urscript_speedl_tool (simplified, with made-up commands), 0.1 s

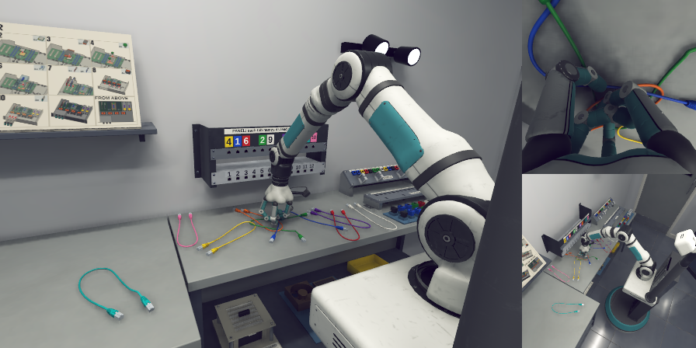R 67 445 928, -3 100 5, -81 0 -59, 22, tips 0 -19 132, -14 4 115, 11 16 133, -11 15 133, 21 8 90. Base. Camera 1308, 0 27 96, 100 -2 0

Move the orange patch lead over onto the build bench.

speedl(in_tool([0.000, 0.000, 0.000, 0.00, 0.00, 0.00]), a=5)
rq_move(222)
set_thumb([0.000, 0.001, 0.027])
set_index([0.000, 0.000, 0.000])
set_middle([-0.019, -0.029, 0.006])
set_ring([0.014, -0.022, 0.007])
set_little([0.000, 0.000, 0.000])
set_base([0.000, 0.000, 0.00])
